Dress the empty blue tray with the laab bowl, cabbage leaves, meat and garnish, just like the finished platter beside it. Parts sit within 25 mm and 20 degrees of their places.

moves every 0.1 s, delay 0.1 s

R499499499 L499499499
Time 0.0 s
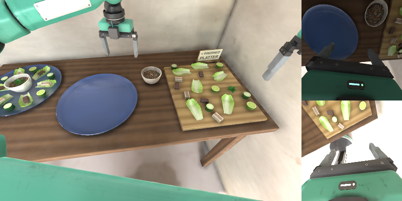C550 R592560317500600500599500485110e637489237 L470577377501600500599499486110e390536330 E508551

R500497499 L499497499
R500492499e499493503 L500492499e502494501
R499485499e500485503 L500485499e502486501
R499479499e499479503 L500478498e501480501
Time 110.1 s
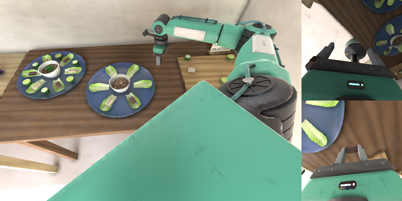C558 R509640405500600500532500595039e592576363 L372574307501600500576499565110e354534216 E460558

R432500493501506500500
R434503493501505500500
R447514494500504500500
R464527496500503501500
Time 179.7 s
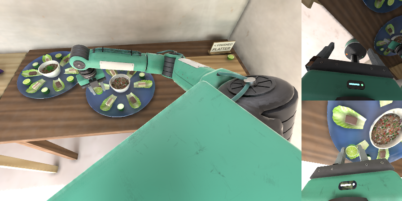C558 R432643352501600500586499550040e524604360 L372574307501600500576499565110e355534216 E460558

R497532501
R503525501
R503517500
hold
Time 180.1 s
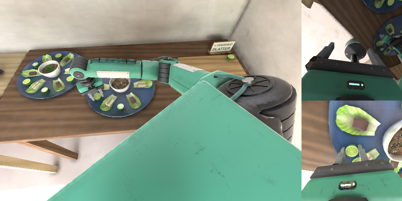C558 R428656352500600500586500551040e521609357 L372574307501600500576499565110e354534216 E460558

R501502499
hold
hold
R501500499500500500513
hold
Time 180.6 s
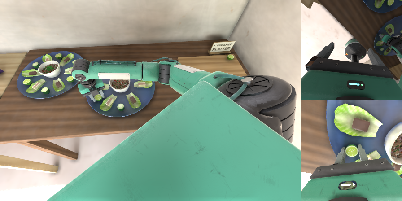C558 R428658352500600500586500551040e521609356 L372574307501600500576499565110e354534216 E460558

hold
R501499500
R501492500
R501479500e497490506
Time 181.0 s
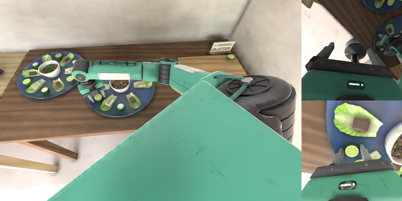C558 R428658352500600500586500551053e521609356 L372574307501600500576499565110e354534216 E460558

R508466500
R522456501
R540461502500500500497
R556476504
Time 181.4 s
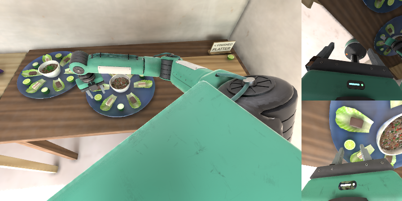C558 R432646352500600500586500551053e524605360 L372574307501600500576499565110e355534216 E460558

R567491504500501499497
R570498504500502499500
R570500504e569490502
R570500504499502500500
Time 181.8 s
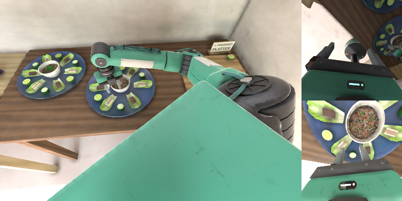C558 R457639354500600501587500550048e548603364 L372574307501600500576499565110e354534216 E460558

R570500504500502500500
R570500504500502499500
R569499504
R569499504500502499500
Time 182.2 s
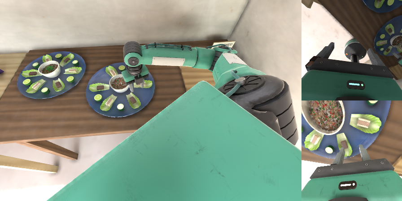C558 R486640356499600500588500548048e579595362 L372574307501600500576499565110e354534216 E460558

R569500504
R568499504500502500500
R568499503
R568498503
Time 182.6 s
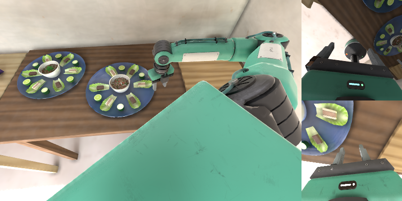C558 R515640359500600500589500545048e608574352 L372574307501600500576499565110e354534216 E460558

R567499504500502499500
R568498504e522424467
R568499504500502500500e515432465
R567498504500502500500
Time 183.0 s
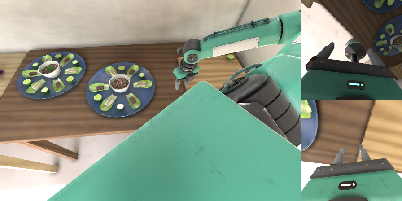C558 R544640361500600500590500544048e623540339 L372574307501600500576499565110e354534217 E460558

R568499504
R568498504500502500500
R568499504
R568499504500502499500
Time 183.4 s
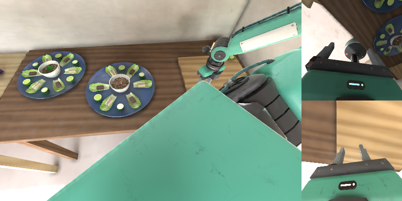C558 R573639363500600500591501541048e625516325 L372574307501600500576499565110e354534217 E460558

R568499504
R568498504500501499500
R568498504500501500500
R568499503501502500500
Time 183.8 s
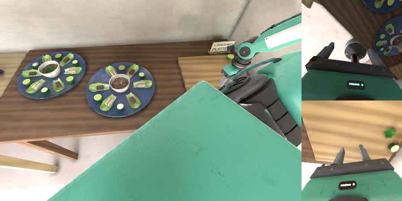C558 R602639365500600500592500539048e626508316 L371574307501600500576499565110e354534217 E460558

R566500503
R564503503500501499500
R556507502500501499500
R544512502500501499500
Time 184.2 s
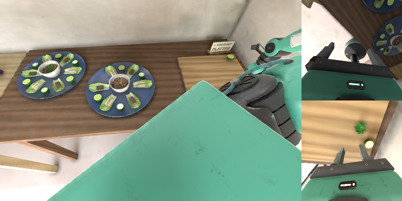C558 R630640367499600500593500537048e631512308 L371574307501600500576499565110e353534217 E460558

R529514501
R516514500
R506510499
hold
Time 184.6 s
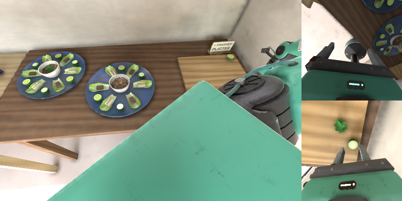C558 R644646368500600500593500536048e634520308 L371574307501600500576499565110e353534217 E460558

hold
hold
R502508499
R503516499
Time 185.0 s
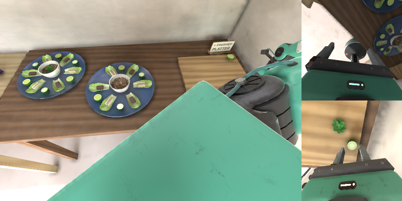C558 R645647368500600500593500536048e634520309 L371574307501600500576499565110e353534217 E460558

R502517500
R501512499500501500500
hold
R500500498
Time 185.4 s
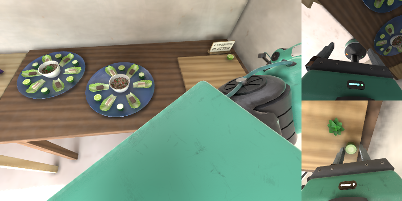C558 R645654368500600500593500536048e634525312 L371574307501600500576499565110e353534217 E460558

hold
R500499499500500500497
hold
R500499499500500500497
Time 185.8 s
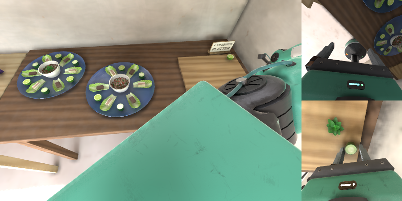C558 R646654368500600500594500535045e634525312 L371574307501600500576499565110e353534217 E460558

hold
R499498499500500500497
hold
R500499499501500500497
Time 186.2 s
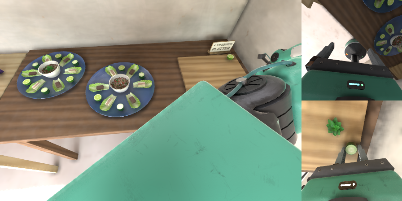C558 R645654368500600500594500535039e634525312 L371574307501600500576499565110e353534217 E460558

hold
R500499498500500500497
hold
R500497499
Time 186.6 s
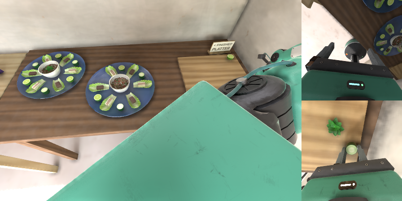C558 R645654368500600500594500535035e634525312 L371574307501600500576499565110e353534217 E460558

R500488499
R500479499
R500477498
R500481498
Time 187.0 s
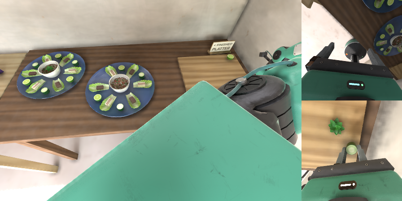C558 R645650368500600500594500535035e634522310 L371574307501600500576499565110e353534217 E460558

R500489499
hold
hold
hold
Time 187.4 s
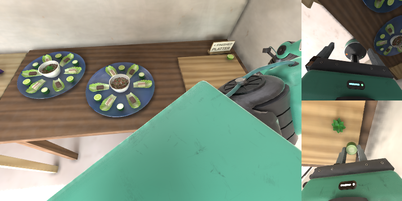C558 R645645368500600500594500535035e634520308 L371574307501600500576499565110e353534217 E460558

hold
hold
R500499498
R500499498
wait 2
R488493500
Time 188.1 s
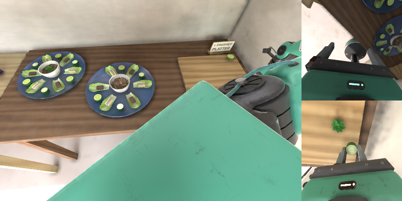C558 R645645368500600500594500535035e634520308 L371574307501600500576499565110e353534217 E460558

R473489501
R454486502
R440487504
R433490505
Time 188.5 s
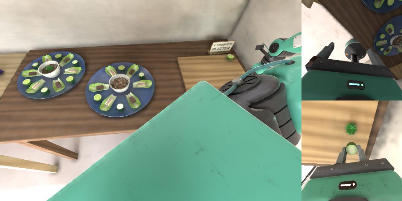C558 R631641369500600500594500535035e632515309 L371574307501600500576499565110e353534217 E460558

R431494505
R430497505
R430499505
R430499504500500501500e495515524
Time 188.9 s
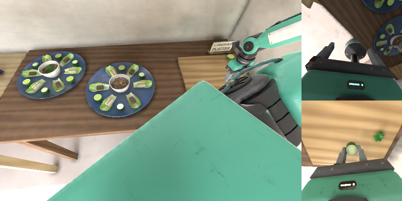C558 R602639372501600500594499535035e627511317 L371574307501600500576499565110e354534217 E460558

R429499504e498524524
R430499505
R431500505
R430499505
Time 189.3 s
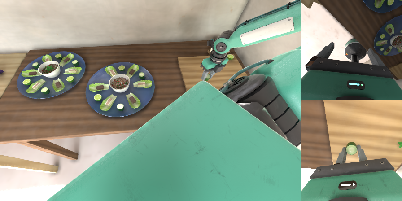C558 R572639374501600500594500535035e625519328 L371574307501600500576499565110e354534217 E460558

R430499505
R431499505
R431499505
R430499505
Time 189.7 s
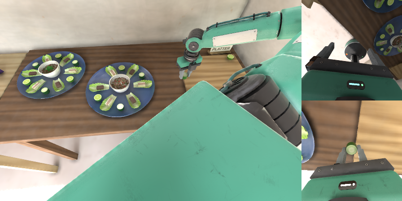C558 R543639377500600500594500535035e622543341 L372574307501600500576499565110e354534217 E460558

R430499505e459582531
R430500505e447573530
R431499504
R430499504
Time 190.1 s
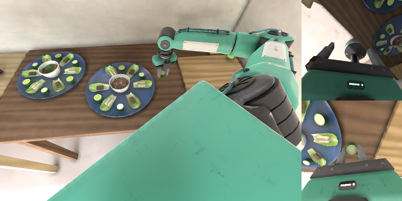C558 R513639379500600500594500535035e606576353 L372574307501600500576499565110e354534216 E460558

R430499504
R430500504
R431500505500500501500
R431499505
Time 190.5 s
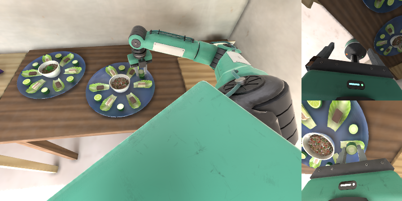C558 R483640382501600500594500535035e577595362 L372574307501600500576499565110e354534216 E460558

R431499505
R430499505
R430500505e428498502
R431500505
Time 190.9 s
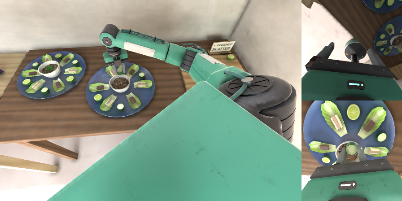C558 R453639384500600499594500535035e547600365 L372574307501600500576499565110e354534216 E460558

R435503506
R447516505
R463529504
R482536502
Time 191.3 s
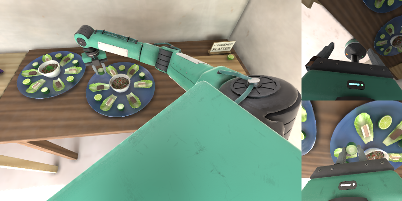C558 R428644386501600500594499535035e520597363 L372574307501600500576499565110e355534216 E460558

R496534501
R502527501
R503517500
R502507500
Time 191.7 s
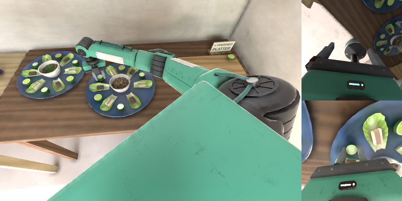C558 R424656387500600500594500535035e514601359 L372574307501600500576499565110e354534216 E460558

hold
R501500500
hold
R501500499500500500513
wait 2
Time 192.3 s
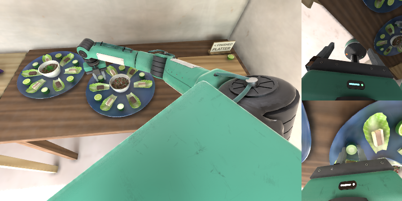C558 R425657387500600500594500535035e514602359 L372574307501600500576499565110e354534216 E460558

hold
R502496500
R502486500
R503473500
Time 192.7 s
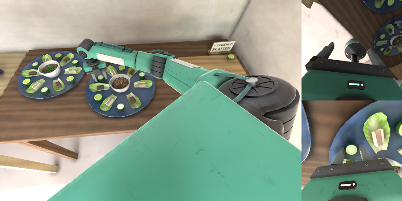C558 R425657387500600500594500535048e514602358 L372574307501600500576499565110e354534216 E460558

R513461502e510486511
R527456505500500500505e523484516
R546467509
R560484511
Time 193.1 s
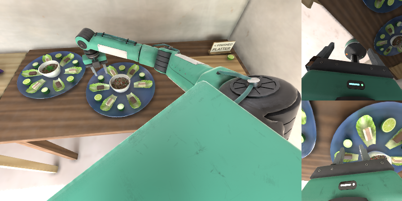C558 R430643388500600501593500535053e521598363 L372574307501600500576499565110e355534216 E460558

R567496513
R567499514
R568500513
R567499512
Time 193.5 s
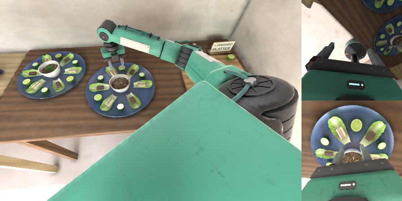C558 R456639393500600500594500535053e545598367 L372574307501600500576499565110e354534216 E460558

R567499512e558488497
R567499513
R566499513
R566499513
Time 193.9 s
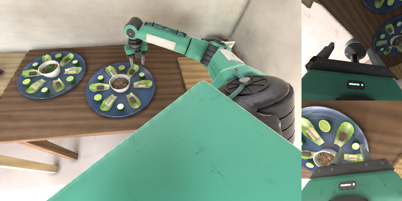C558 R484639399500600500594500535053e571593365 L372574307501600500576499565110e354534216 E460558

R566498513
R566498512
R565499512
R565499512
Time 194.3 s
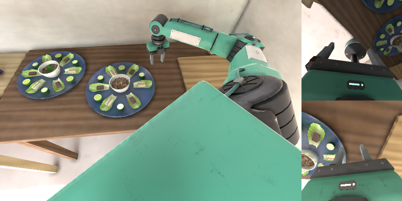C558 R509639405500600500594500535053e594584359 L372574307501600500576499565110e354534216 E460558

R565499512
R566498512
R565498512
R565498512
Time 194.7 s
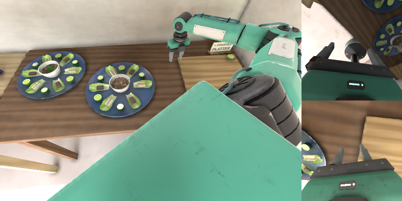C558 R540640411500600500594501535053e611569351 L372574307501600500576499565110e354534216 E460558

R565498512
R566498512
R565498512
R565499512
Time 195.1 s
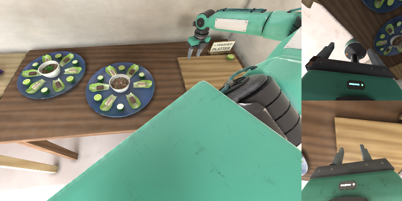C558 R568639417500600499594501535053e619553345 L372574307501600500576499565110e354534216 E460558

R565499513501500499500
R566498513
R566498512
R565499511
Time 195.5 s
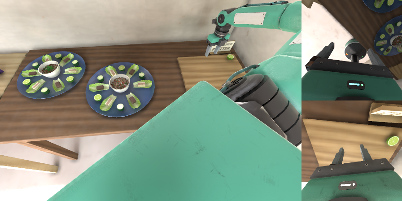C558 R596640423500600500594500535053e621545342 L371574307501600500576499565110e354534216 E460558

R562502511
R557505510
R548510508
R535514506
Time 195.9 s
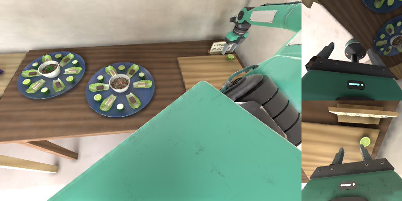C558 R623641429500600500594500535053e621548343 L371574307501600500576499565110e353534216 E460558

R520515503
R508512500
R502506498
R500501498
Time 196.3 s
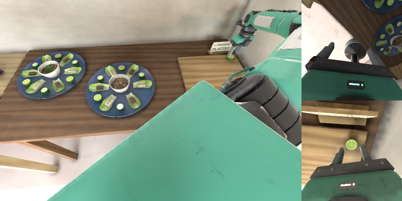C558 R633647431500600500594500535053e618556345 L371574307501600500576499565110e353534216 E460558

hold
hold
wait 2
R499501500
R498505501
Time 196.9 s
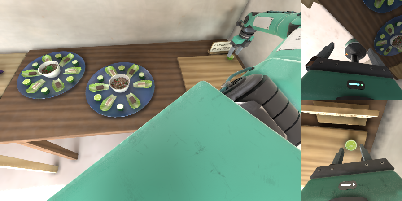C558 R633647431500600500594500535053e618557345 L371574307501600500576499565110e353534216 E460558

R498510501
R499513500
R500512499
R500508498
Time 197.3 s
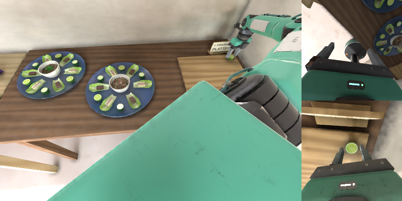C558 R633652432500600500594500535053e617561346 L371574307501600500576499565110e353534216 E460558

hold
R500500498
hold
R500499498500500500497
